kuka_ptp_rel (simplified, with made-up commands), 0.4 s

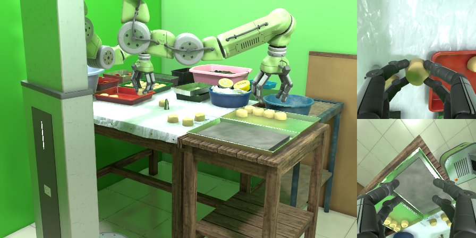R joints 40 -7 72 47 127 149 -70, 440 -451 195, 6 12 -99, -88 47 0, 62, tips 18 -39 147, 18 39 146, -18 39 146, -18 -39 146. L joints 13 0 34 73 124 137 39, 494 312 87, -2 7 -100, -25 96 8, 25, tips 18 20 146, 18 -21 147, -18 -20 146, -18 22 146. Torso joints 743. Base. Camera -756 -1250 530, 66 69 -28, 72 -69 1

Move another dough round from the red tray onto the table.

R: PTP_REL {A1 0.00, A2 0.02, A3 -0.36, A4 0.22, A5 0.23, A6 -0.29, A7 0.22}
R: GRIP(62.4)
L: PTP_REL {A1 -11.76, A2 -0.12, A3 -0.56, A4 0.72, A5 1.07, A6 0.28, A7 10.13}
L: GRIP(24.1)
SET_torso({t1 1.6})
